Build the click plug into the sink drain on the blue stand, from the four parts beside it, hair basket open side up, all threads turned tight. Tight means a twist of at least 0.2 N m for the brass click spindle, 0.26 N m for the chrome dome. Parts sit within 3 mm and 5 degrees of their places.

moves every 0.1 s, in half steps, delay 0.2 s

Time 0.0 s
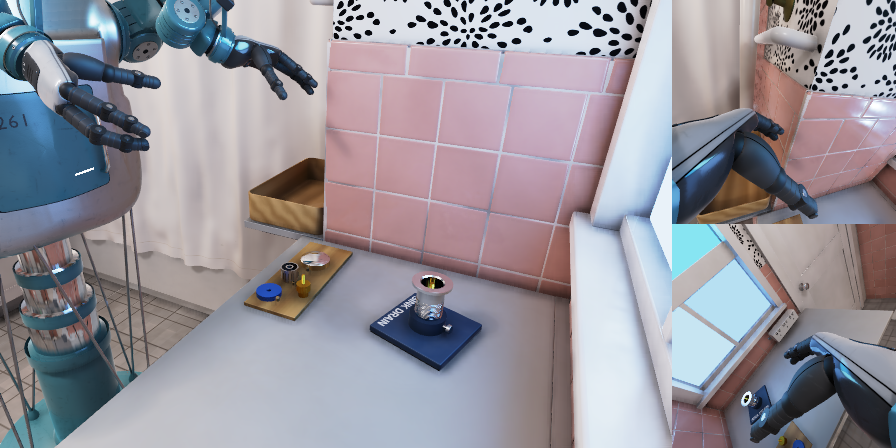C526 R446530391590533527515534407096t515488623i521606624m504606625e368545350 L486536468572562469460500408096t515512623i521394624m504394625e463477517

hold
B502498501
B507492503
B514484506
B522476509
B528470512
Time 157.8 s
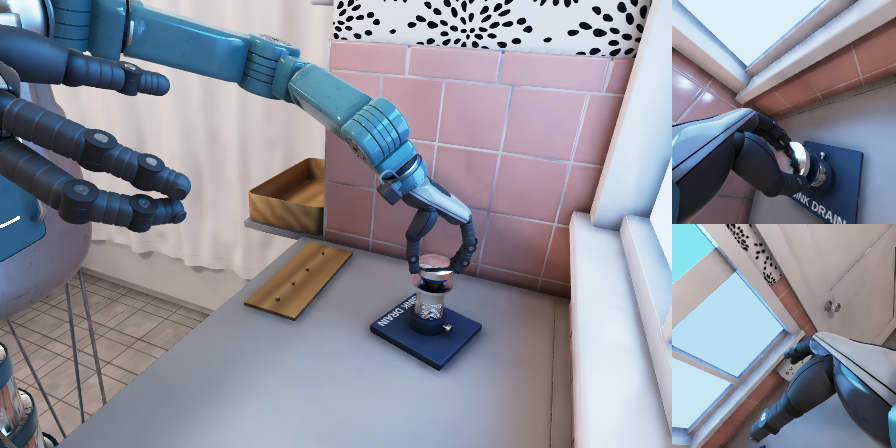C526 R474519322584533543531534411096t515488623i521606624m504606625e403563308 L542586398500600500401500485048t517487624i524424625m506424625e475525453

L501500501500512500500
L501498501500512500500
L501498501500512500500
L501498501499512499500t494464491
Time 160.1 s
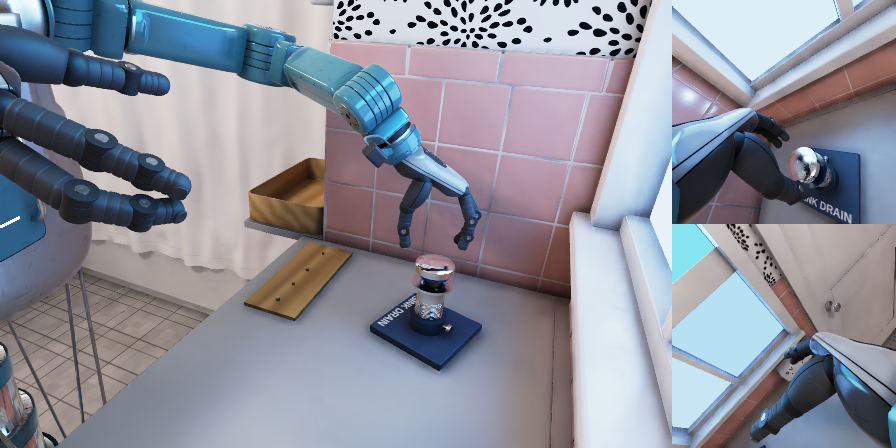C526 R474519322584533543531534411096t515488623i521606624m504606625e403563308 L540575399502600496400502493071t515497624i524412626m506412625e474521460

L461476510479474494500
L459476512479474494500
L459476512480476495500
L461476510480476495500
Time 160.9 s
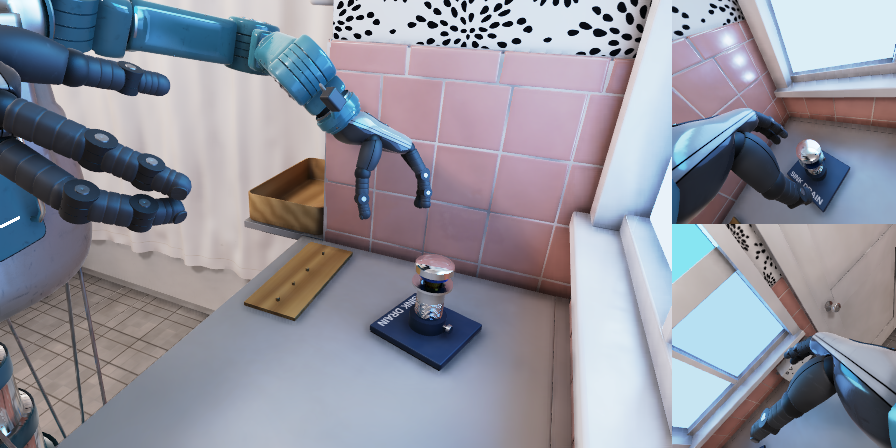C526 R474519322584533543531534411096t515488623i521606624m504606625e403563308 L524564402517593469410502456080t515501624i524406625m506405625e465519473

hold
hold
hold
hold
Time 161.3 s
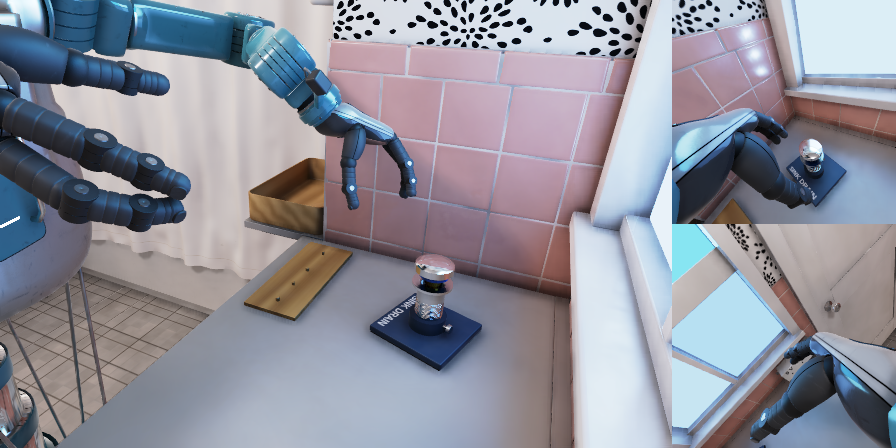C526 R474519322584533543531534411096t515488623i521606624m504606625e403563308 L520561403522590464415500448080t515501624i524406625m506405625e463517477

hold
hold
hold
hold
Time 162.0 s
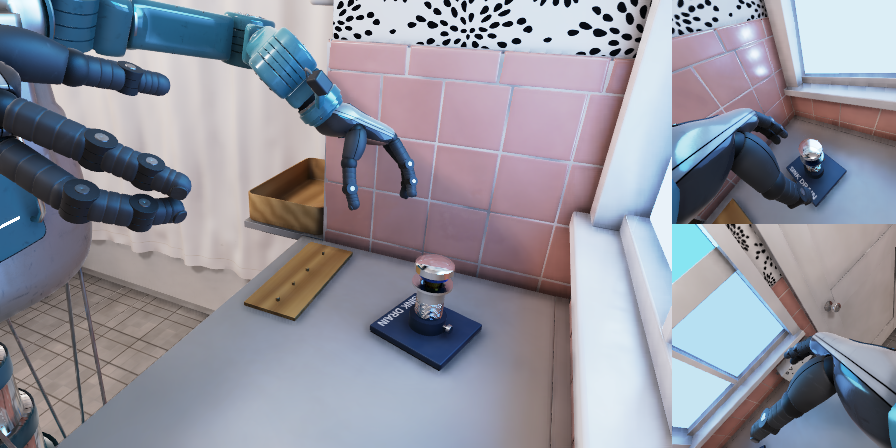C526 R474519322584533543531534411096t515488623i521606624m504606625e403563308 L520561403522591464414500448080t515501624i524406625m506405625e463517476

done
